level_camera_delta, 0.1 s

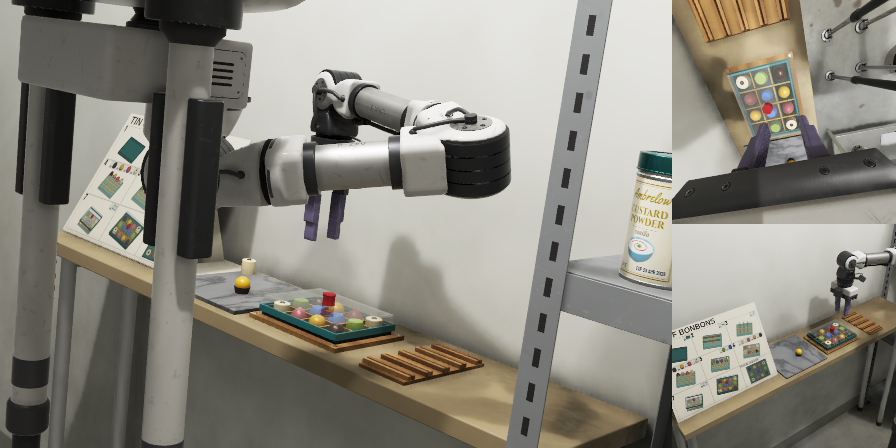R 11 273 1486, 0 100 0, -71 0 -70, 40. Camera 440, 2 17 99, 99 -12 0

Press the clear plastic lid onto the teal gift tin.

done
